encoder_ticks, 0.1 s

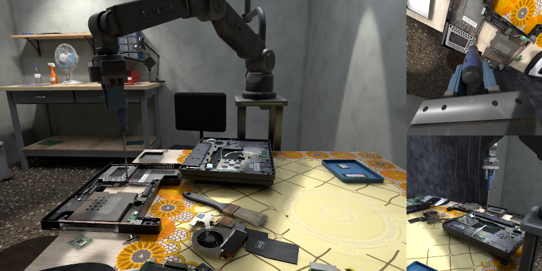R joints -50 56 52 1 74 -168, 409 423 947, -3 -3 -100, -61 79 0, 30. Camera 124 1058 1032, 9 -96 -25, -100 -9 -2
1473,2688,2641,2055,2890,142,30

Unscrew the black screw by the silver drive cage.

1471,2673,2645,2053,2896,222,21
